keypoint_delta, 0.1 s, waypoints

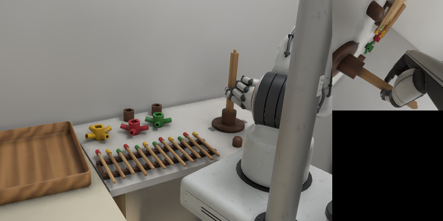R 257 462 1255, -48 -1 88, -88 -2 -48, 10, tips 18 46 176, 22 90 178, 10 64 89, -14 61 80, -31 60 73. Base. Camera 617, 1 40 92, 100 -2 0

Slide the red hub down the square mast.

R509500485517500509481501489t503483500i500515500m500498508r501497507l501497506 B499500500
